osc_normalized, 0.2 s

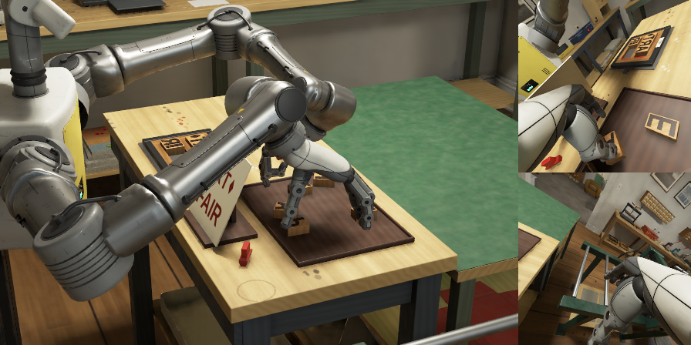R 560 -390 266, 0 0 -100, 100 0 0, 104, tips 9 -10 133, 25 112 135, 7 113 135, -11 113 131. L 552 122 74, 0 2 -100, 96 -27 -1, 34, tips 13 -16 134, 16 -85 135, 7 -47 80, -11 -43 71. Base. Camera 355 -1580 928, 8 90 -44, 100 -9 0

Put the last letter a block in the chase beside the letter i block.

[0.000, 0.000, 0.000, 0.000, 0.000, 0.000, -1.00, 0.000, 0.000, 0.000, 0.000, 0.000, 0.000, 0.000, 0.000, 0.000, 0.000, 0.000, 0.000, 0.027, -0.095, -0.001, -0.011, 0.006, -0.039, 0.34, 0.000, 0.000, 0.000, 0.000, 0.000, 0.000, 0.000, 0.000, 0.000, 0.000, 0.000, 0.000, 0.000, 0.000, 0.000]
